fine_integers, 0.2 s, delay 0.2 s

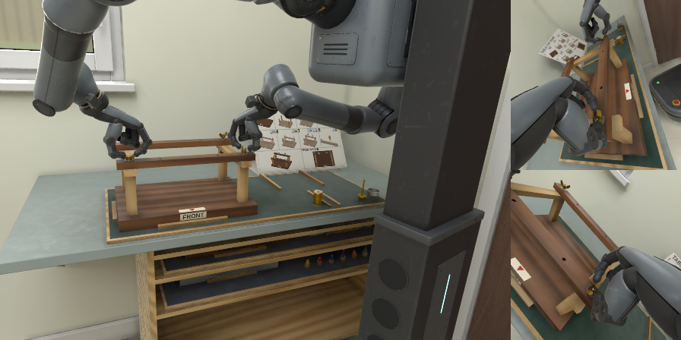R 368 111 193, 4 0 -100, 100 5 4, 8, tips 10 28 108, 25 62 109, 6 45 64, -14 42 57. L 440 403 192, -1 -4 -100, -18 98 -4, 10, tips 19 -28 108, 25 -63 109, 6 -45 64, -13 -42 57. Base. Camera -419 670 432, 76 -58 -29, -60 -80 4
36791,11052,19304,21390,22556,422,850,1022,2831,10784,2530,6164,10855,560,4499,6364,-1350,4227,5655,44013,40290,19180,2851,-31189,641,980,1933,-2789,10778,2545,-6343,10905,560,-4495,6364,-1349,-4225,5710,0,0,0

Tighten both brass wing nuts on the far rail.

36813,11050,21049,21112,22814,428,1410,1663,2556,10783,2530,6764,10955,560,4425,7328,-1330,4003,6590,44149,40323,20949,3198,-31254,605,1364,1733,-2589,10778,2628,-6774,10939,560,-4428,7374,-1333,-4036,6594,7,3,0
